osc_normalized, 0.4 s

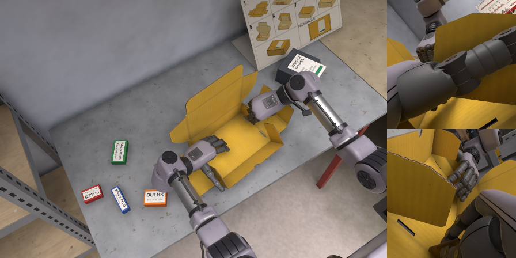R 567 -112 36, 40 17 -90, -1 98 18, 0, tips 15 39 124, 21 50 125, 5 45 62, -12 43 56, -28 40 51. L 528 64 1, 9 -51 -85, -11 85 -52, 63, tips 123 -11 37, 25 -91 125, 5 -88 126, -14 -84 122, -37 -92 108. Base. Camera 115 309 1028, 46 -20 -86, -52 -85 -8

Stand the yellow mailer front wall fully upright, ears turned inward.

[0.000, 0.000, 0.000, 0.000, 0.000, 0.000, 0.99, 0.000, 0.000, 0.000, 0.000, 0.000, 0.000, 0.000, 0.000, 0.000, 0.000, 0.000, 0.000, 0.000, 0.000, 0.000, -0.070, 0.038, 0.150, 0.003, 0.063, -0.020, -0.33, 0.000, 0.000, 0.000, 0.000, 0.000, 0.000, 0.000, 0.000, 0.000, 0.000, 0.000, 0.000, 0.000, 0.000, 0.000, 0.000, 0.000, 0.000]
